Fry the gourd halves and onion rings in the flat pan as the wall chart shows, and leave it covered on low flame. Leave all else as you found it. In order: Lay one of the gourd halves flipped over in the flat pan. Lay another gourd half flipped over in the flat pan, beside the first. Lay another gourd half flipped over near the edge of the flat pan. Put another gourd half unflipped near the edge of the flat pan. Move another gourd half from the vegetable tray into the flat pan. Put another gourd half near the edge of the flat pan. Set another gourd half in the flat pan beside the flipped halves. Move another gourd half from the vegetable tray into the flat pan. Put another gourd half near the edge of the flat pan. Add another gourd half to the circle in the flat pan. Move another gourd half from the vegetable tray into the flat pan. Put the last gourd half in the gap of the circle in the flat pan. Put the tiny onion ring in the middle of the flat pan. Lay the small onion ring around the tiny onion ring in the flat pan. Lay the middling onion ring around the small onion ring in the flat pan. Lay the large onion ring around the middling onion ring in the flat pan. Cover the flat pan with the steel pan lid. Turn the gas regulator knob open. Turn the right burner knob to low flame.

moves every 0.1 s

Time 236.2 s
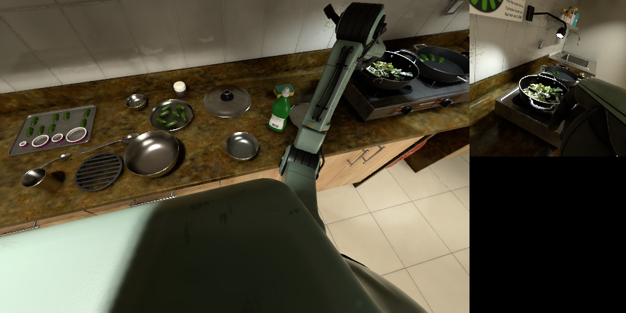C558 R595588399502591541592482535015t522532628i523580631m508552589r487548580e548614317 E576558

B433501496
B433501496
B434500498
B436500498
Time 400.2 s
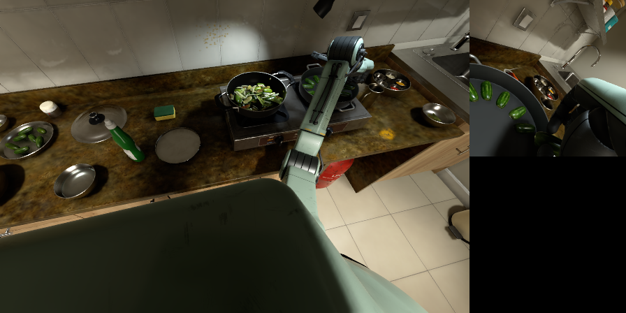C558 R612616406523597507576478561009t522536629i524574630m508554576r487552568e548617315 E576558

R524514523494493503500
R517523516497495502500
R509533507499498501500
R502534502
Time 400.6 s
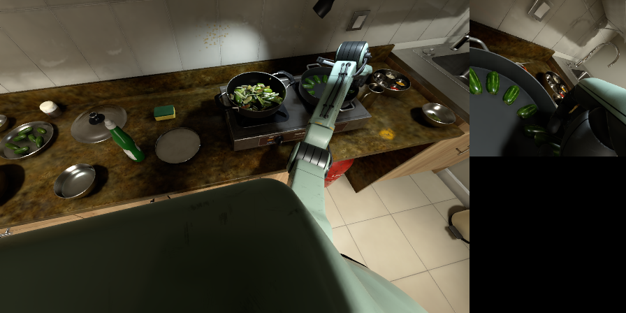C558 R618625411519598503573484566009t523536629i524574630m508554576r487552568e553611317 E576558

R500526500t501510496i502491496
R500517500t500507497i501494497
R500512499t500505498i501495498
R500506500
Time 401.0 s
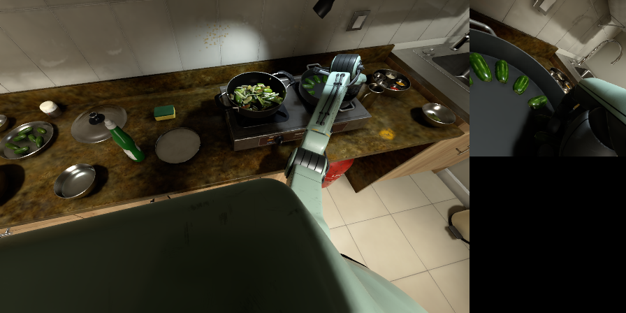C558 R618634411519598503573483566009t522536629i524574630m508554576r487552568e552615315 E576558

R500502500
Rt500505498
hold
Rt500504498i500497499
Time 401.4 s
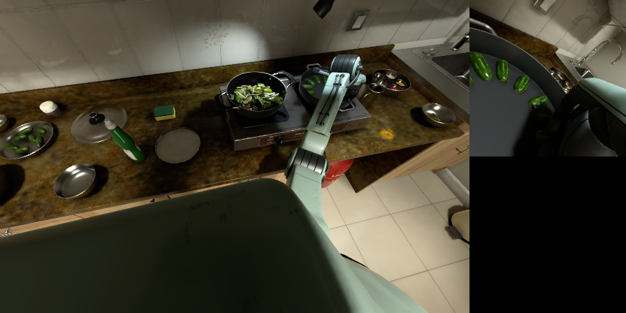C558 R618634412520598504573483566007t522537629i524572630m508554576r487552568e552615314 E576558

Rt500501499i500499499
Rt500499500i500501500
hold
Rt500498500i500501500
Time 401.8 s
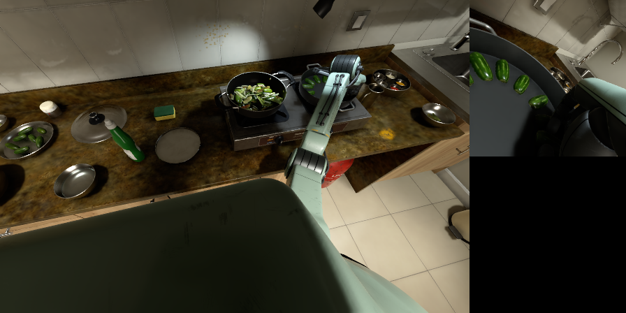C558 R618634411520598504573483566009t522536629i524573630m508554576r487552568e552615314 E576558

Ri500501500
Rt500497500i499503500m500500501r500500501
Rt500496500i499506500m500499506r500498505
Rt500498500i499506500m500500507r500499506
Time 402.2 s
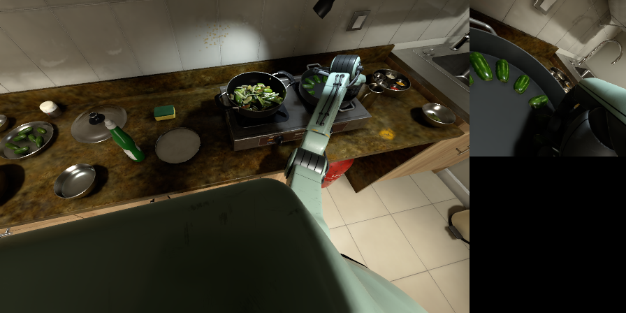C558 R618634412520598504573483566014t522532629i523578630m508553580r487551571e552615314 E576558

Rm500500507r500499506
Rm500500507r500499506
R500494500m500499506r500498505
R500486500r500498504
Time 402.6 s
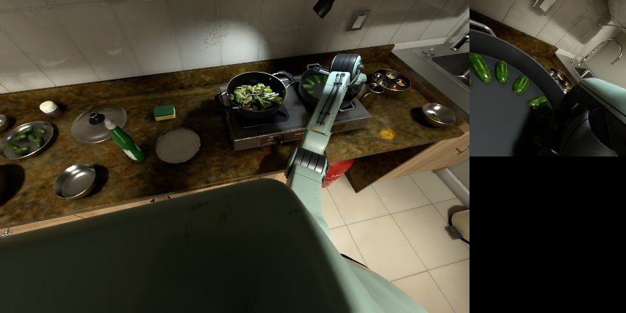C558 R618633412520598504573483566015t522532629i523580630m508552588r487549578e552615315 E576558

R500477500i500500501
R500471498
R504466491500504500500m500500501
R510463483500509500500
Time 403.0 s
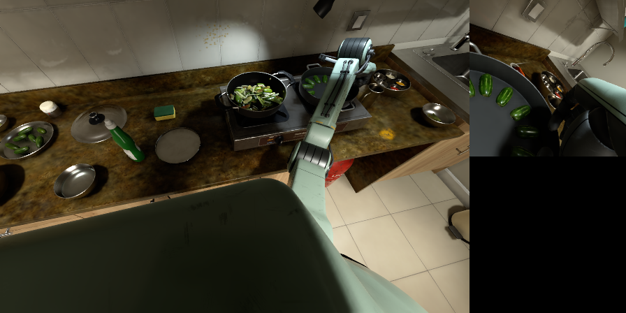C558 R619619409520598503576483563015t522532629i523580631m508552589r487548579e554611317 E576558

R518465472500515500500
R523471461499520500500
R525474457499523500500
R524475458499523500500
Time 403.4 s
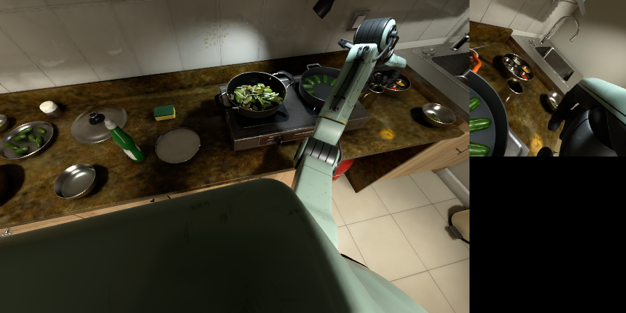C557 R629607392520598497591483538015t522532629i523580631m508552590r487548579e557606317 E576558

R520478463499519500500
R516483471500515500500
R509491483499509500500
hold
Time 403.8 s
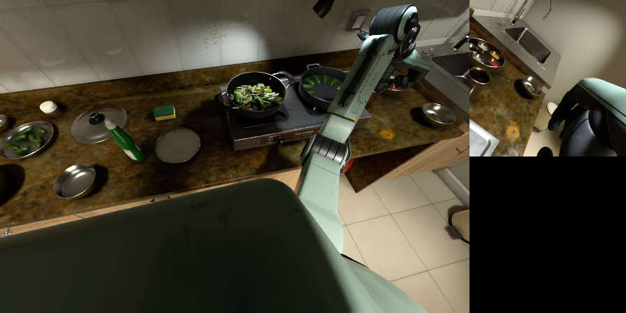C557 R634600382519598494596483520015t522532629i523580631m508552590r487548579e561603317 E576558

hold
hold
R501500500
B499500500
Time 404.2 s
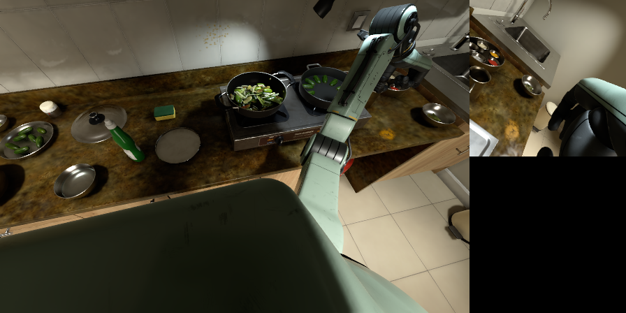C558 R634600382519598493596483520015t522532629i523580631m508552590r487548579e561603317 E576558

B496500500
B493500500
B490500500
B487500500
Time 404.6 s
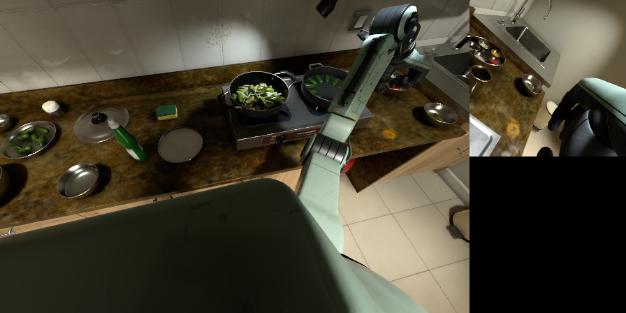C558 R634601382519598493596483520015t522532629i523580631m508552590r487548579e562603317 E576558

B484500500
B481500499
B478500499
B475500499
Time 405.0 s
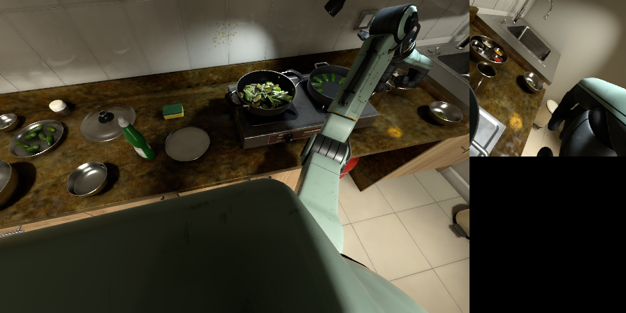C558 R634601382519598493596483520015t522532629i523580631m508552590r487548579e562603318 E576558

B472500500
B469500499
B467500499
B465500499
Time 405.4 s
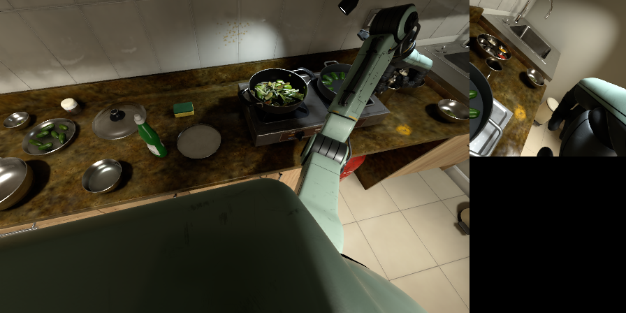C558 R634601382519598493596483520015t522532629i523580631m508552590r487548579e563603318 E576558

B462500500
B459500499
B457500499
B454500499
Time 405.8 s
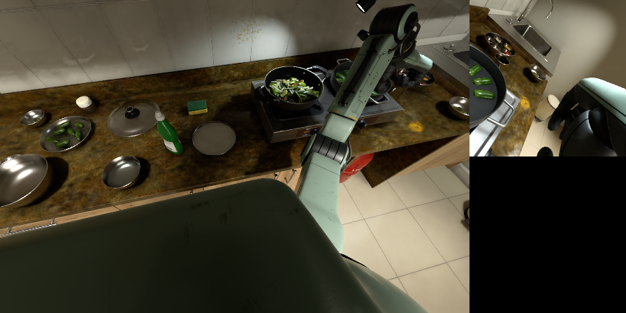C558 R634601382519598493596483520015t522532629i523580631m508552590r487548579e564603318 E576558

B452500499
B450500499
B449500499
B446500499
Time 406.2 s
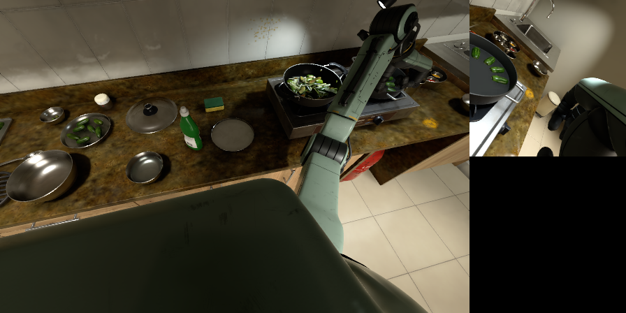C558 R634601382519598493596483520015t522532629i523580631m508552590r487548579e564603318 E576558

B444500499
B443500499
B442500499
B440500499
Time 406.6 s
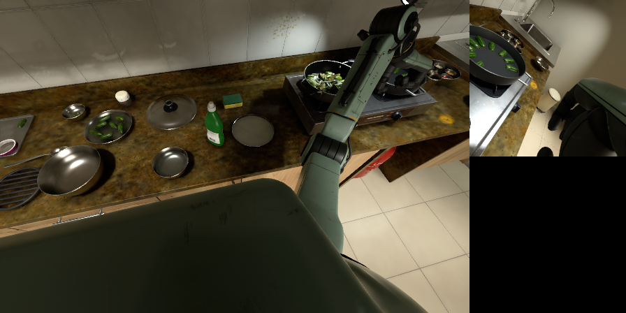C558 R634601382519598493596483520015t522532629i523580631m508552590r487548579e564603318 E576558

B438500498
B437500498
B436500498
B435500499
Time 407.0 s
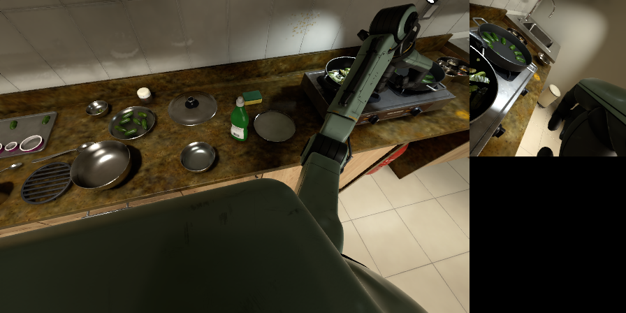C558 R634601382519598493596483520015t522532629i523580631m508552590r487548579e565603318 E576558

B434500499
B433500499
B432500498
B432500498
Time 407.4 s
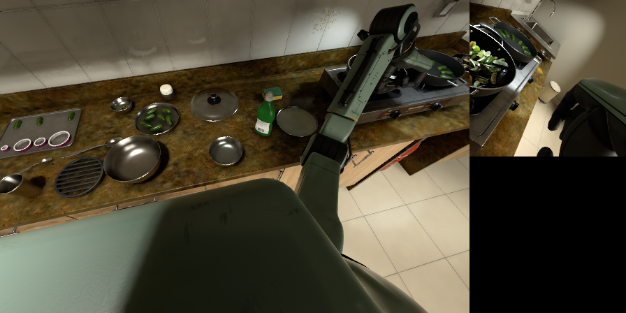C558 R634601382519598493596483520015t522532629i523580631m508552590r487548579e565603318 E576558

B432500499
B432500499
B432500498
B432500498
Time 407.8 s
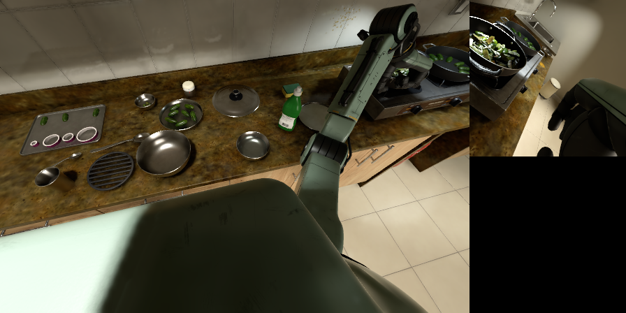C558 R634601382519598493596483520015t522532629i523580631m508552590r487548579e565603318 E576558

B432500499
B433500499
B433500499
B434500498
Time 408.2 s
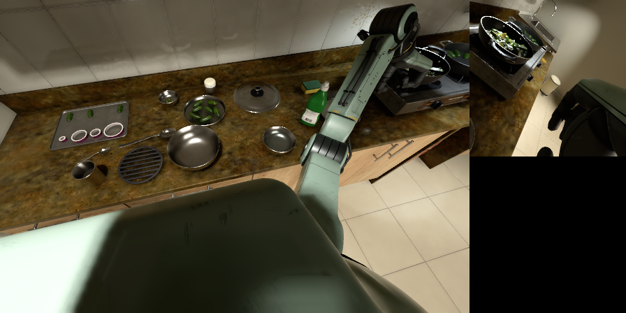C558 R634601382519598493596483520015t522532629i523580631m508552590r487548579e565603318 E576558

B435500498
B435500498
B436500499
B438500499
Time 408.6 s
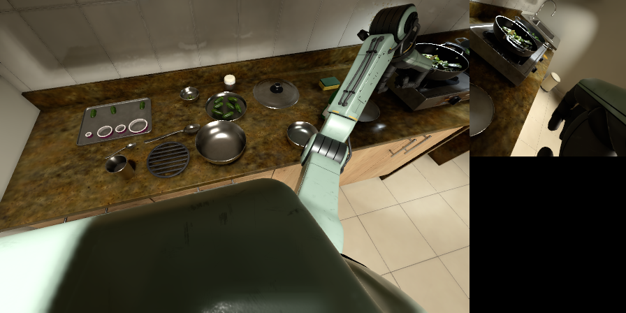C558 R634600382519598493596483520015t522532629i523580631m508552590r487548579e565603318 E576558

B439500499
B440500499
B441500499
B444500499
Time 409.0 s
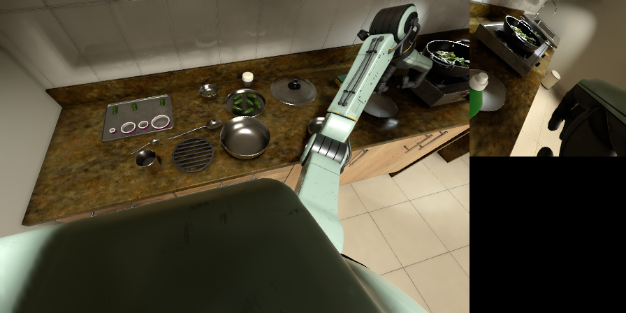C558 R634600382519598493596483520015t522532629i523580631m508552590r487548579e564603318 E576558

B446500499
B447500499
B448500498
B451500498
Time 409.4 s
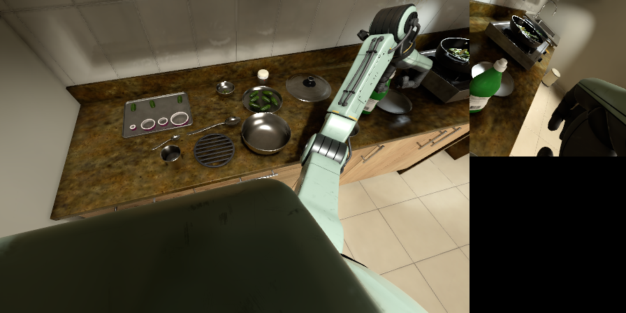C558 R634601382519598493596483520015t522532629i523580631m508552590r487548579e564603318 E576558

B453500499
B456500499
B458500499
B460500499
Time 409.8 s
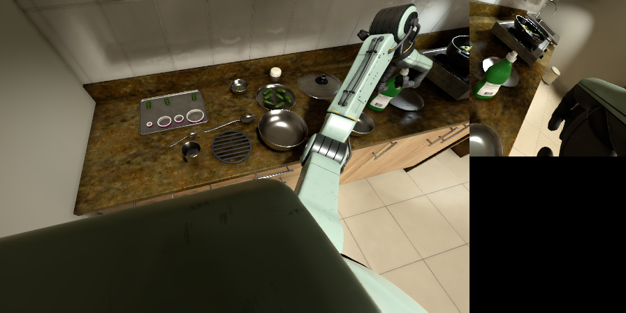C558 R634601382519598493596483520015t522532629i523580631m508552590r487548579e563603318 E576558

B463500500
B466500500
B468500499
B471500499
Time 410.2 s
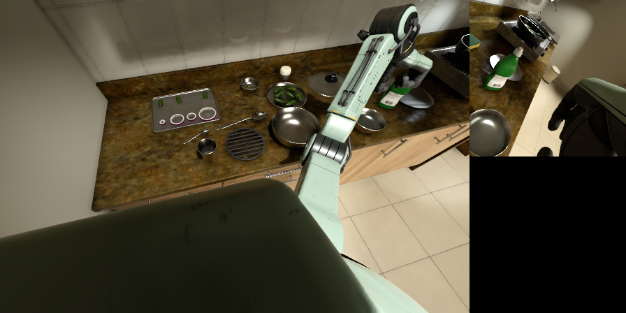C558 R634601382519598493596483520015t522532629i523580631m508552590r487548579e563603318 E576558

B474500499
B476500500
B479500500
B482500500
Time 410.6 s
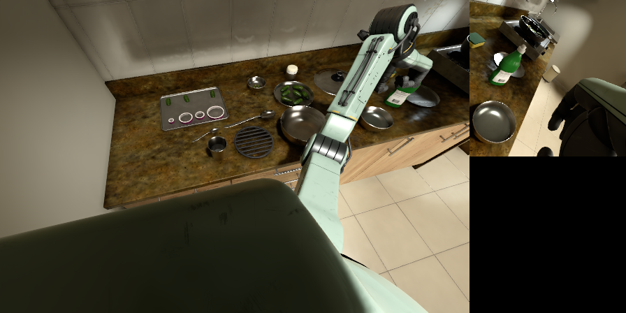C557 R634600382519598493596483520015t522532629i523580631m508552590r487548579e562603318 E576558

B485500500
B488500500
B492500500
B495500500
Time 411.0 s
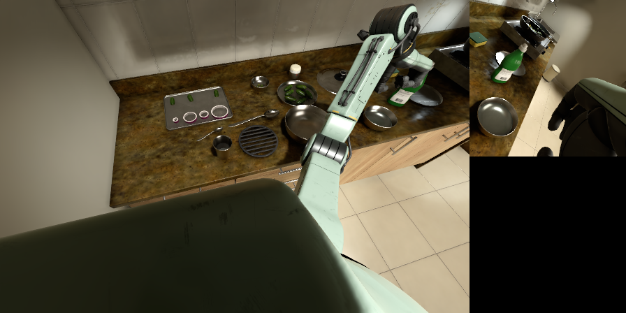C557 R634600382519598493596483520015t522532629i523580631m508552590r487548579e561603317 E576558

B497500500
hold
hold
hold
B500500502
